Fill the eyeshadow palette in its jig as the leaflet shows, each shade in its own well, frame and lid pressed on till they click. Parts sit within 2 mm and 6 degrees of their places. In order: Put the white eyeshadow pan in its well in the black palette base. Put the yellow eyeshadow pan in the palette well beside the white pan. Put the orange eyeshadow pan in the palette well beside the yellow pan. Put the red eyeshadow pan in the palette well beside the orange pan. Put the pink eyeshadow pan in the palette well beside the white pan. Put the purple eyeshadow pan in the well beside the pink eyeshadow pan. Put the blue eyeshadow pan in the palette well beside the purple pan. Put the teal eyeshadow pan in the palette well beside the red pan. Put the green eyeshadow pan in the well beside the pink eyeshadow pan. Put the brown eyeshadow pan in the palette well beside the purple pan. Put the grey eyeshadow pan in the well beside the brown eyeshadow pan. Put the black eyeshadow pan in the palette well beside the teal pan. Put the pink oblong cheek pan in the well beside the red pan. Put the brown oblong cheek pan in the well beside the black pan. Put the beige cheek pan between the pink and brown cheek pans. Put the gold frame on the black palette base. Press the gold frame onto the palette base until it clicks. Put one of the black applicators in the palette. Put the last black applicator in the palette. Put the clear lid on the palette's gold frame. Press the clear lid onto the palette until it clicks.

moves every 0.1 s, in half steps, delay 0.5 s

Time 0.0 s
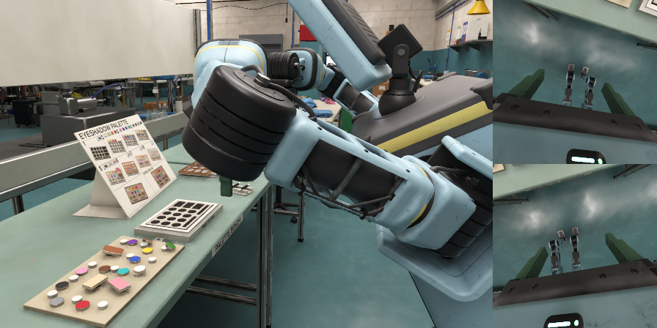C516 R527563499500600500528500596110e574521560 L499564422500600500528500596110e502521347

hold
R500494500e492510502 L500494500e494506501
R501480498e479522506 L503480499e488512504
R501466498501500503500e475520505 L502466501502500501500e488504507
R500452500e477508499 L500452500501500503500e492492509
R502446501e480498494 L501444498e495486511
R503452499e484492492 L503450499e499482509
R501462498e490488493 L502462501e501480506
R500460500502500501500e496480492 L500460500e504472505
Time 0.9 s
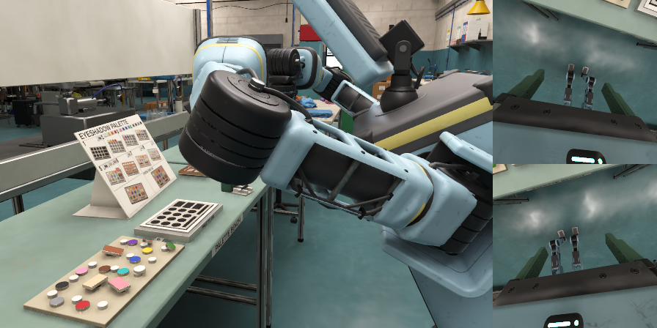C516 R527557499499600500528500596110e570524560 L499558422499600500528500596110e500522347

R500458500e499476490 L500458500502500501500e508470503
R503460499e502476489 L501460498e511472502
R501458498e505476489 L501460498e514472504
R500464500e506480484 L499464502498500499500e514474507
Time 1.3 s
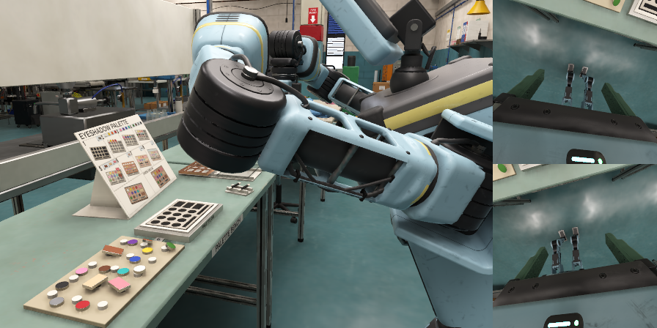C516 R527548499499600500528500596110e567523559 L499549422498600500528500596110e499518349

R497476501499500497500e512482486 L497476501e516482508
R493494503e511488491 L496494502499500497500e512502508
R494506501499500497500 L496506502499500497500e502514508
L497510501
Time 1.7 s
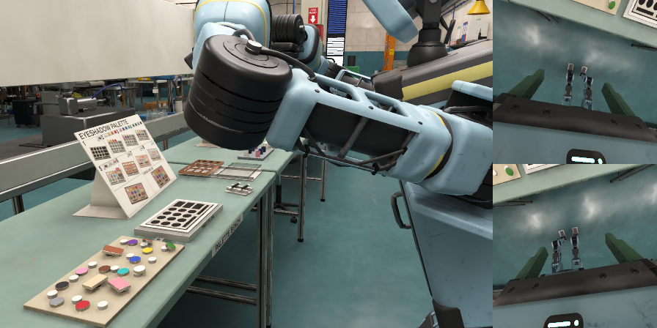C516 R528538499498600501528500596110e567517557 L500539422498600501528500596110e502512350

L498500499500500500500
hold
R503496499
B502499500
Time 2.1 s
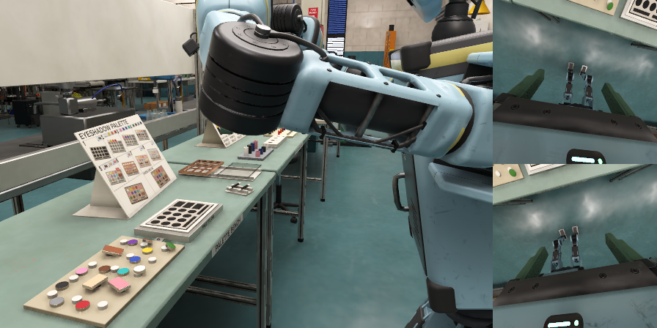C516 R527536499500600500528500596110e569515554 L499537422500600500528500596110e504511352

B508495500
L499498502 B518489499
B529483498
B538477497
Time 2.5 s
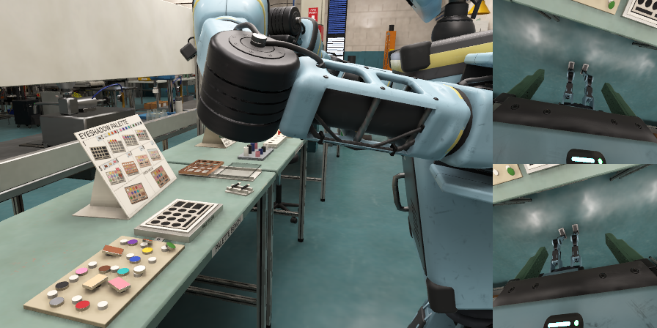C516 R527536499500600500528500596110e569515554 L499537422500600500528500596110e504512352

B545472497
B550469497
B554468497
B556467497
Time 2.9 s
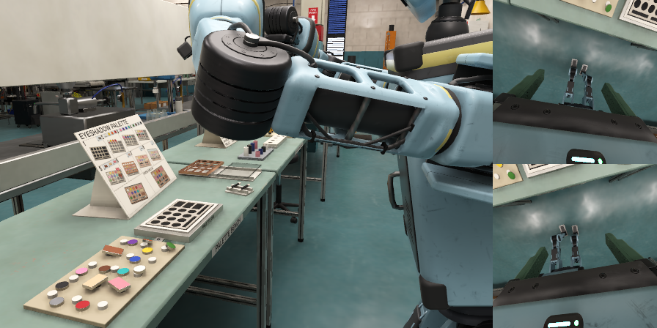C516 R520535507500600500529500596110e564515561 L492537430500600500528500596110e498511358

B555466497
B553468497
B549471497
B543474497
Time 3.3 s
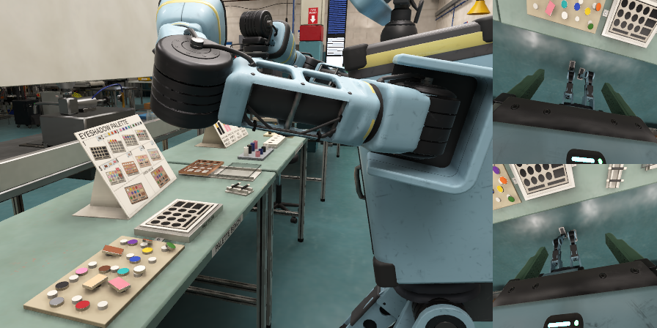C516 R503535528500600500530500596110e548515579 L474537451500600500529500596110e481511377

B535478498
B526484499
B516490499
B507496499
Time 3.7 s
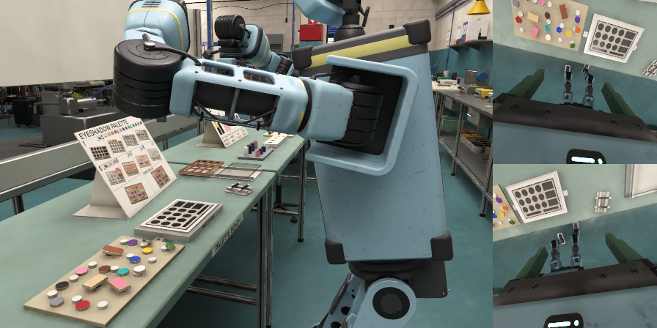C516 R488536546500600500530500595110e531515600 L458537470500600500530500595110e462511399

hold
hold
hold
hold
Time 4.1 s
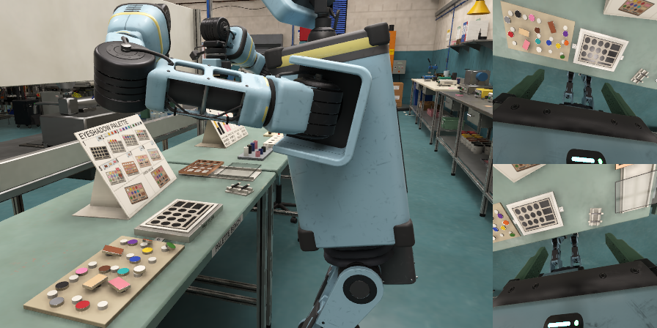C516 R479536558500600500531500595110e523515611 L449537481500600499530500595110e452511410

hold
hold
hold
L499514487e503498481
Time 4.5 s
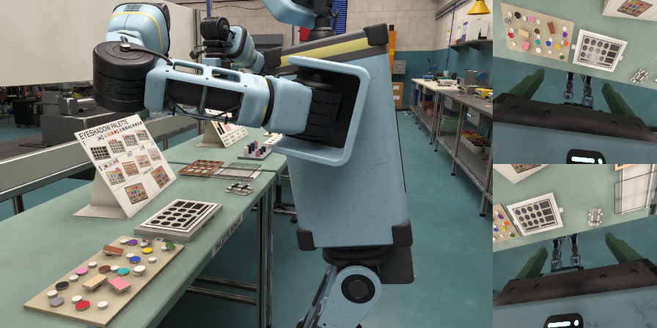C516 R479535557500600500531500595110e523515611 L449537480500600500531500595110e452511410

L496534473e509496461
L494554455e516500436
L494566441500500500460e520512427
L493582431500500500460e521536422
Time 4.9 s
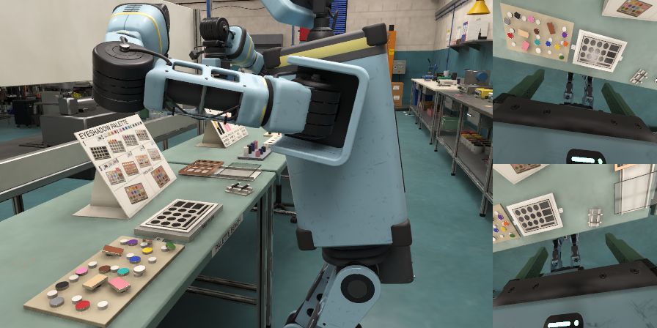C516 R479536557500600500531500595110e523515611 L449537481500600500531500595110e452511410

L493588428500500500460e525546423
L492592425
L492590425
L492592425
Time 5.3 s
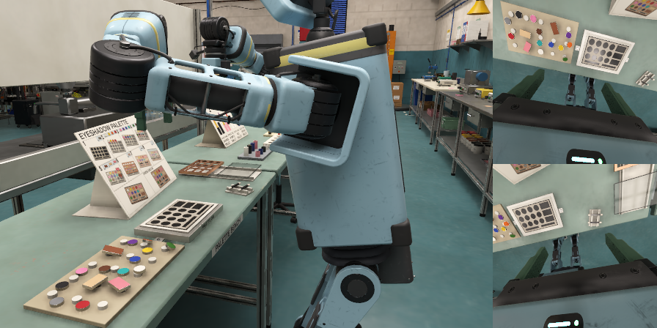C516 R479536557500600500531500595110e523515611 L448550470500600500531500595110e455512398

L491594427500500500460
L492596430500500500460
L494596433500500500463
L495590443
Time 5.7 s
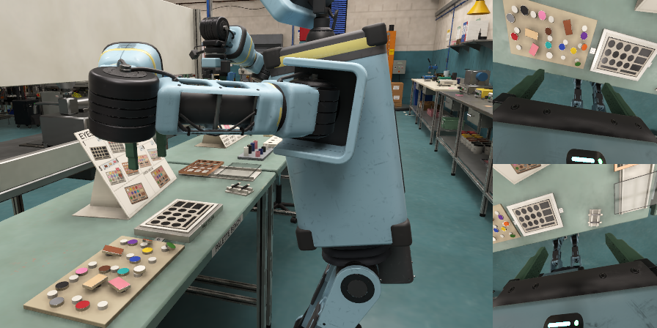C516 R479535557500600500531500595110e523515611 L446567456500600500531500595100e461523382

L497582455e528516473
L496566473
L496546488
L499524497
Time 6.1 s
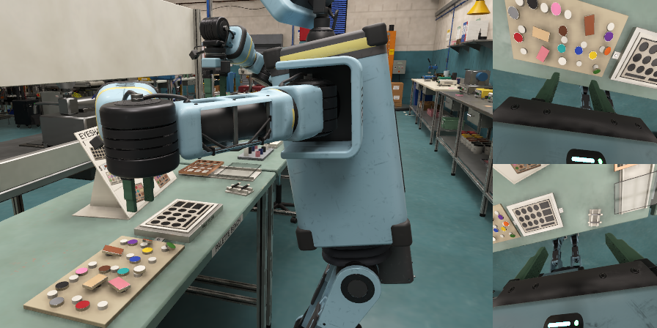C516 R479536557500600500531500595110e523515611 L445588441500600500531500595043e471531369

hold
hold
hold
L500500500
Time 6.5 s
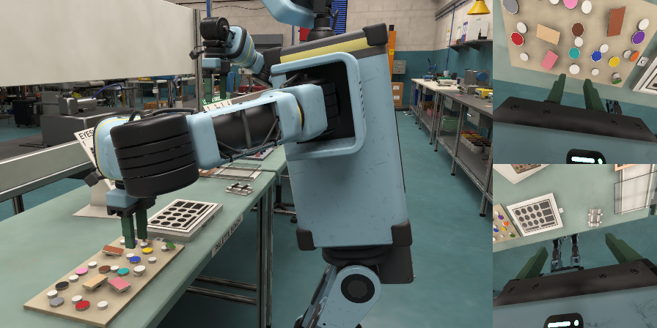C516 R479535557500600500531500595110e523515611 L444603434501600500531500595034e475534365

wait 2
L500516500
L502534501499498502500
L503546499
L502546501
R500500500 L500540500
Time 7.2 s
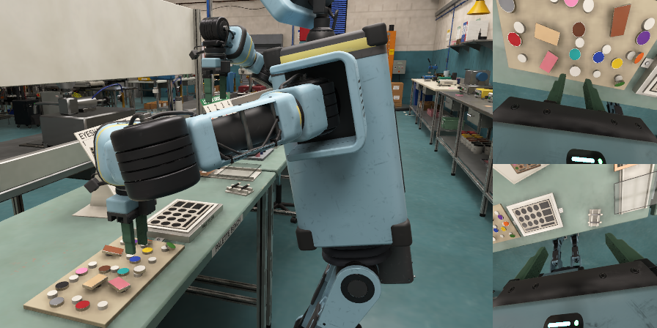C516 R479536557500600500531500595110e522515611 L444604434500600500531500595034e475535365

L500530500
L500518500
L500506500
hold
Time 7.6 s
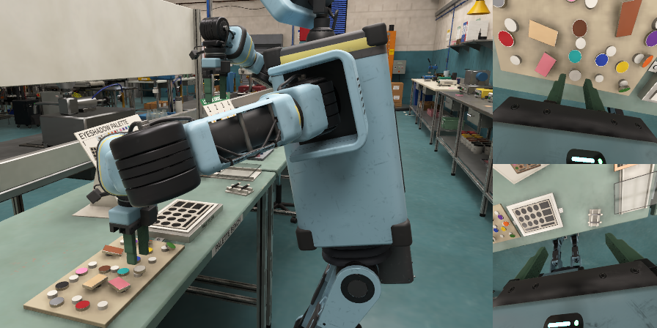C516 R479536557500600500531500595110e522515611 L444612434500600499530501595034e474538366

L500500500500500500488
L500500500
hold
hold
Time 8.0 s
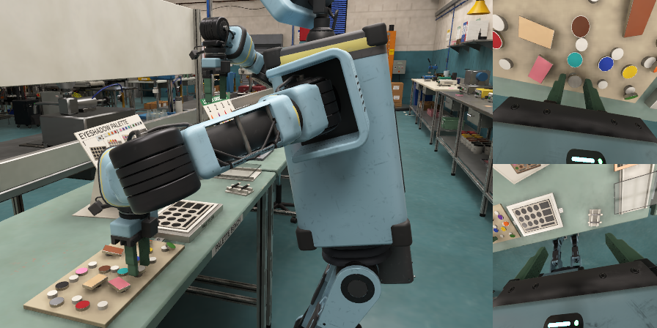C516 R479536557500600500531500595110e522515611 L444617434500600500530501595034e474540367

hold
hold
L500478500
L500456507
